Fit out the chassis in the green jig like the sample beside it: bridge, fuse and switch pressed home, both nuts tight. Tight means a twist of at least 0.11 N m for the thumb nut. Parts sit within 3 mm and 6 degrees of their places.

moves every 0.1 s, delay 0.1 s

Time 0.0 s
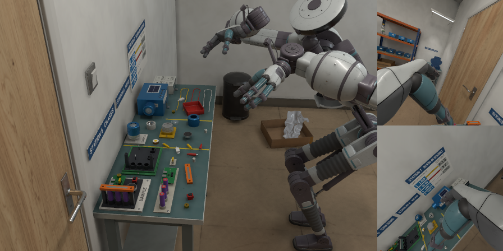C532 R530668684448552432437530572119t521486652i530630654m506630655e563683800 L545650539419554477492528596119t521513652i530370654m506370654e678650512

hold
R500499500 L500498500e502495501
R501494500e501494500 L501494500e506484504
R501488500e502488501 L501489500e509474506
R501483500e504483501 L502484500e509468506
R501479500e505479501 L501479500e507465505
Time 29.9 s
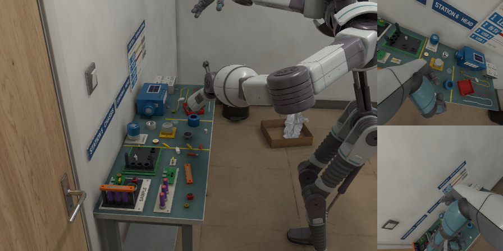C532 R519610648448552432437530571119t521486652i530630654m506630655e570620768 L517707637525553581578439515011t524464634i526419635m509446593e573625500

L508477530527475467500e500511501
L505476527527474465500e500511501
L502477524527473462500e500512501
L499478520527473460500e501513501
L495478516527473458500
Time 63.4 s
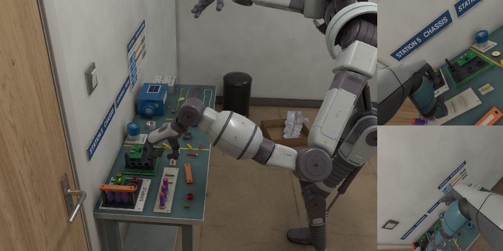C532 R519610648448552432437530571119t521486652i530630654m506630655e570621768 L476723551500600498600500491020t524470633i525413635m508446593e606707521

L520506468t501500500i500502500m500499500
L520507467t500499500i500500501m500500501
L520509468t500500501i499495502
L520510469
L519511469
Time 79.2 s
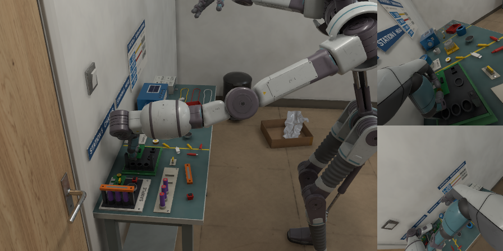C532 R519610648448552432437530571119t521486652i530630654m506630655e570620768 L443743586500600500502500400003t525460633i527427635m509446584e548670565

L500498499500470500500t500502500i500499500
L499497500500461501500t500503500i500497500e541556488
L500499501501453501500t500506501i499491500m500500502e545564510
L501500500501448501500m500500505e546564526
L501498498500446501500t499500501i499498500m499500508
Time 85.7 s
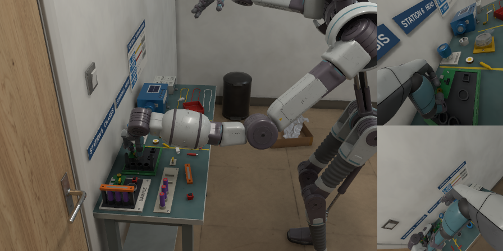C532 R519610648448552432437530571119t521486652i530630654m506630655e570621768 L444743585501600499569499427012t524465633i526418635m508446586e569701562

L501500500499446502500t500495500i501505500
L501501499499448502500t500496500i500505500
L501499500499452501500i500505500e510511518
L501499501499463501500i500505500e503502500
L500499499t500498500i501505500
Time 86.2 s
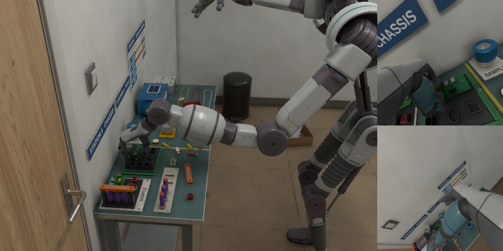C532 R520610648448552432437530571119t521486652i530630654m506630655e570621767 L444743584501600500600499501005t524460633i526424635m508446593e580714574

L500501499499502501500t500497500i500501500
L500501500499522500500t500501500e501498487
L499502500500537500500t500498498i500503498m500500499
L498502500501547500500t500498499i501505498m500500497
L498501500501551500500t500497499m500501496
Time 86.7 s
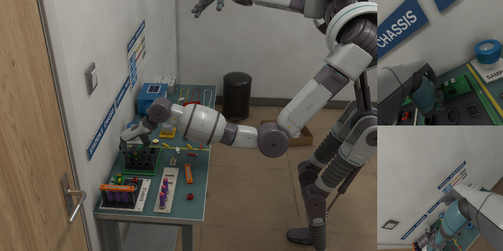C532 R520610648448552432437530571119t521486652i530630654m506630655e570620768 L444742584500600498600500507003t524459633i527427636m508446593e580712568

L499501500501552499500m500500496e476472477
L499502500501552499500t501496498i501505498m500500496
L499502501501552499500t500495498m500500496
L499502501501552499500i501506498m500500496
L499502501501547499500
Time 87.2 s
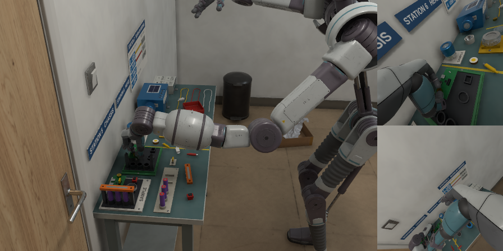C532 R520610648448552432437530572119t521486652i530630654m506630655e570621768 L444743585500600498563498422002t525459633i527428635m508446586e567697557

L499502501501539499500t500493498i501507497m500499497
L499502501501533499500
L500502500501522500500t500497499i500503499m500500499
Lt500501500i500501500m500501502
L500501499500494500500i500499500
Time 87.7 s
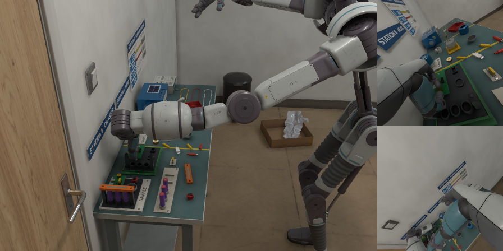C532 R520610648448552432437530571119t521486652i530630654m506630655e570621767 L443743586499600499504499400003t525459633i527428635m509445582e549673565

L499500499500481499500t500502500
L500499499500472500500i500498500
L500497500501464501500t500503500i500498500e539553489
L500498500501455501500t500505500i499493500m500500501e545561506
L500499499501449501500t500505501i499492500m500500505e545559516
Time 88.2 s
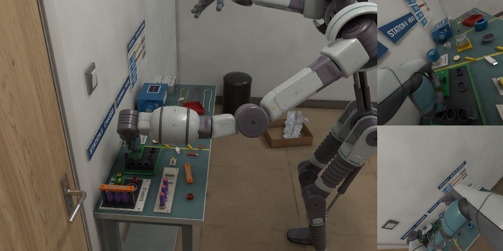C532 R519610648448552432437530571119t521486652i530630654m506630655e570621768 L443743585500600498537498407005t525461633i527426635m509446584e559688560

L501500499500447501500t500503501m500500506
L501499498499446502500t500496500i501505500m500500507e537540521
L501500499499446502500i501505500
L501500500500447502500t500495500i501505500
L501500500499452501500i500505500e512514522
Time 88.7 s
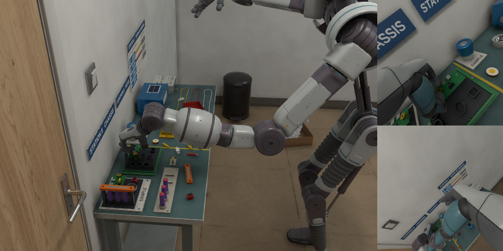C532 R519609648448552432437530571119t521486652i530630654m506630655e570620768 L444742584501600499596499471008t525463633i527423635m509446592e578711570

L501500501499461501500i500505500e505506510
L500500500498477501500t499498500i500505500
L500500500499497501500t500497500i500499500
L500500500499519500500t500500499i500501499
L499501500499535500500t501497498i501504498m500500498
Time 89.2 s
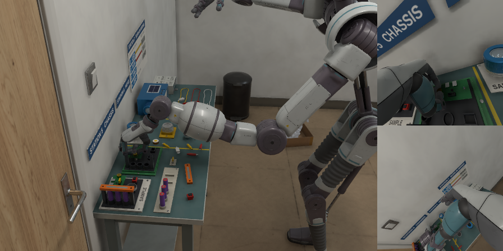C532 R519610648448552432437530571119t521486652i530630654m506630655e570620768 L444742584500600500597500525003t524460634i527428636m509446593e580714576

L498501499500545500500m500500497
L498501500501549500500t500497499m500500496
L499502500501551499500t500496499i501505498m500500496
L499502501501552499500m500500496
L499502501502552499500t500495498i501506498m500500496
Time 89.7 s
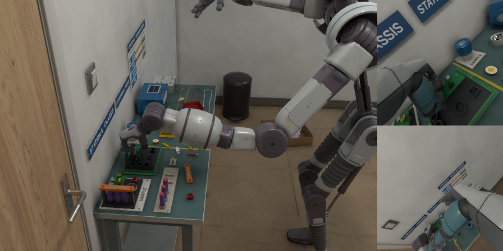C532 R520610648448552432437530571119t521486652i530630654m506630655e570621768 L444743585499600497588499452002t524459633i527428635m509446589e575706561

L499502501502552499500
L499502501501549499500t501494497i501507497m500500497
L500502501501541499500
L500502501501534499500t500492497i501508497m500499497
L500502500500525499500
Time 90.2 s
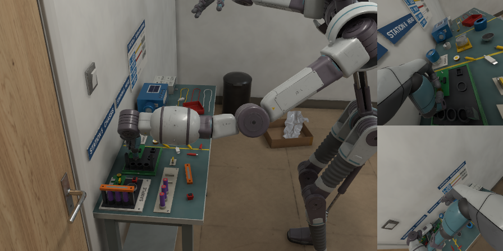C532 R520610648448552432437530572119t521486652i530630654m506630655e570621768 L443743585499600499523499403002t525459633i527428635m509446583e556683561

Li501508496m500499497
L500502500500504500500
hold
hold
L500502499t501494497i501507497m500500499
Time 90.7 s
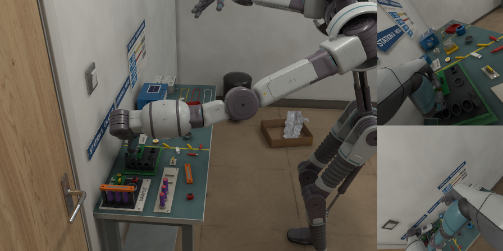C532 R520610648448552432437530571119t521486652i530630654m506630655e570621768 L443743586499600499501499400003t524459633i527428635m509445580e548671566

L499502499500497500500t500498499i500502499
L499501499500488500500t500501500i500499500m500500501
L499500498500478500500m500500501
L500499498501469500500t500502500
L500498500501460501500i500499500e542558495
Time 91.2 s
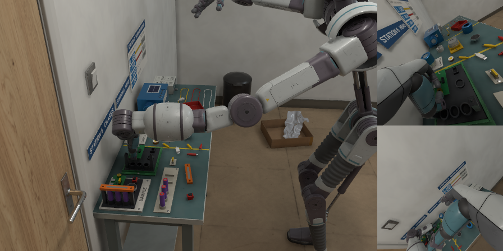C532 R519610648448552432437530571119t521486652i530630654m506630655e570621768 L443743586500600498512498401003t524460633i527427635m509445580e553679563

L501499499501453501500t500504500i499497500e545563513
L501500498501448501500t500506500i499491499m500501504
L501500498500446501500t500500501i500498500m500501513e540548519
L500499499499446502500t500496501i501505500
L501500500499446502500t500496500i500504500
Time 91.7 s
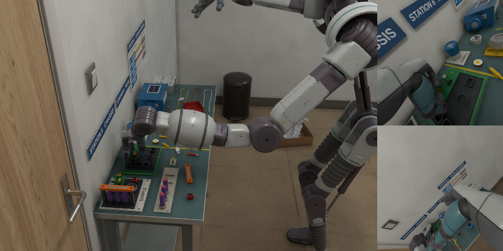C532 R519610648448552432437530571119t521486652i530630654m506630655e570621768 L444742584501600499582499443012t524465633i526420635m509446585e573706566

L502500500499449502500t500495500i500505500
L502500501499453501500i499500500e510510520
L501500500499465501500i500499500e503503507
Lt500497500i500499500
L500502500499504500500t500501500i500501500
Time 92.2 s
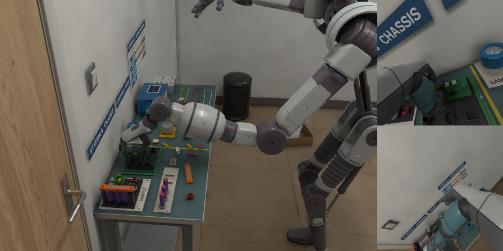C532 R519610648448552432437530571119t521486652i530630654m506630655e570620768 L444742584500600500598500521003t524458634i527425635m509446593e581714577

L499501500499524500500t500499499i500504499m500500499
L498501500500539500500t501498498m500500496
L498501499500548500500i501504499
L498501500501552500500t500497499m500500496
L498501500501553499500t500496499m500500496
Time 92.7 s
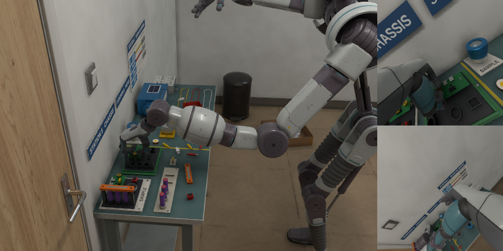C532 R519610648448552432437530571119t521486652i530630654m506630655e570621768 L444743584500600498598500480002t525458633i527426635m509445590e579711566

L499501501501552499500i501504498m500500496
L499501501501552499500t500495498i501505498m500500497
L499502501502552499500
L499501501502546499500t500494498i500506498m500500497
L500501501501538499500
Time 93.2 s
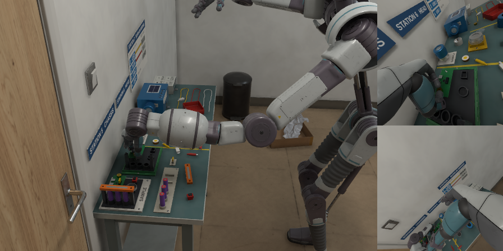C532 R520610648448552432437530572119t521486652i530630654m506630655e570621768 L443743585499600498545499411002t525458633i527427635m509445585e562692559

L500502501500531499500
L500501501500520499500t500498499i501502499m500500501
L500501500500507500500t500501500i501500500m500500502
L500501499500491500500i500499500
L500499499500478500500t500501500i500498500
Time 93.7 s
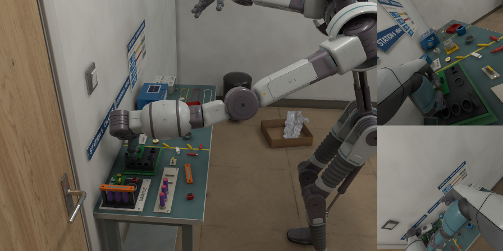C532 R519610648448552432437530571119t521486652i530630654m506630655e570621767 L443743586500600499502499400002t524458633i527427635m509445583e548672566

L500498498500470500500t500502500
L500497500501461501500t501503500i500497500e540557496
L500498500501454501500t500507500i499493500m500500502e544561514
L501501499501448501500t500505500m500500505
L500500498500446501500t499501501i499499500m500500508e541548521
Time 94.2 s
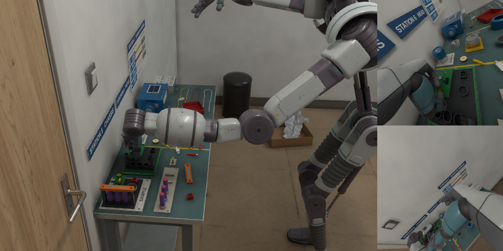C532 R519610648448552432437530571119t521486652i530630654m506630655e570620768 L443742585501600499554499416008t525462633i527422635m509445585e564696563

L501499498499445502500t500496501i500505500
L502500500499445501500
L502501500499447501500t500495500i501505500
L501500500499452501500i501505500e511511518
L500499500498465502500i501505500e504503496
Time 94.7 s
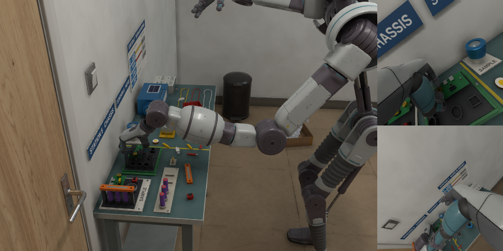C532 R520610648448552432437530571119t521486652i530630654m506630655e570620767 L444743584501600500600499494005t524461634i527424635m509445592e580714577

L500499498498482501500t500497500i499500500e500498485
L500501499499504500500t500501500i500501500
L499501500500524500500t500498498i500504498m500500499
L498502500500539500500t500498498i501505498m500500496
L499502501500547500500
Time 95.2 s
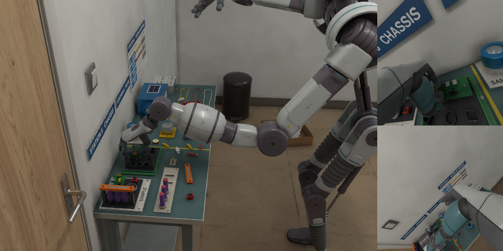C532 R519610648448552432437530571119t521486652i530630654m506630655e570621768 L444742584500600499599500512002t524459633i527427636m509445592e580713571

L499501501501551499500t501496499m500500496
L499502501501552499500i501505498m500500496
L499502501502552499500t501495499i501506498m500500496
L499502501502552499500t500495498m500500496
L500502501501552499500t500494498i501507497m500500497
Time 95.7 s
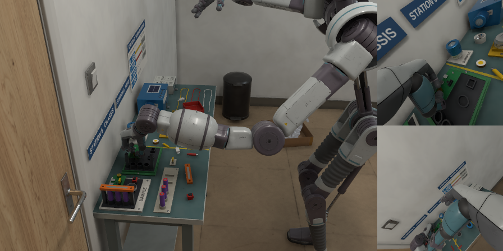C532 R520610648448552432437530571119t521486652i530630654m506630655e570621768 L443742585500600498575499433002t524458633i527427635m509445586e571701557

L500502501501547500500
L500502501501539499500t501493497i502508496m500500498
L500503501501532499500t500494498i501508497
L500502501500521499500t500498499i500503499
L501502500500508500500t500501500i499500500m500500501
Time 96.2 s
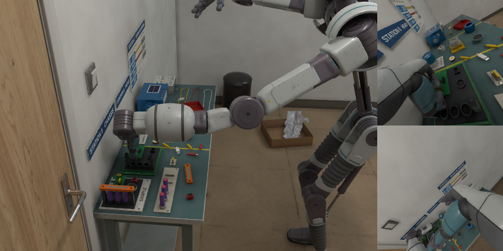C532 R520610648448552432437530572119t521486652i530630654m506630655e570621768 L443743586500600499510499401002t524458633i527427635m509445582e551676564

L500502499500493500500i500499500
L500500498500480500500t500501500
L500498499501471500500t500502500i500498500
L500498501501462501500t500503500i500497500e541557489
L500498500501454502500t500506501i499492500m500500502e545562507
